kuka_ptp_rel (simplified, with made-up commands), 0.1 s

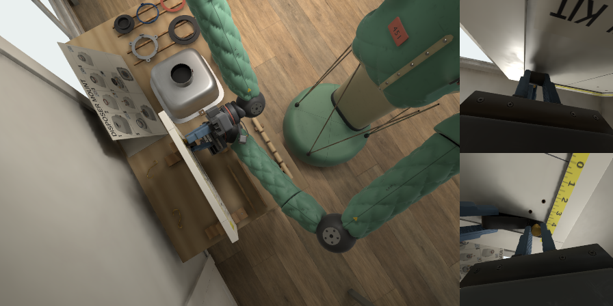R joints 115 24 -144 126 -3 -92 -161, 781 -111 386, 100 0 0, 0 48 88, 18. L joints 63 16 -102 91 -74 -97 107, 786 -111 300, 70 0 71, 0 100 0, 25. Torso joints 783. Base. Camera 769 112 1261, -7 -14 -99, -86 51 -1

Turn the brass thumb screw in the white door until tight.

R: PTP_REL {A1 -1.25, A2 1.62, A3 1.82, A4 0.02, A5 -0.76, A6 0.28, A7 3.41}
R: GRIP(0.0)
L: GRIP(0.0)
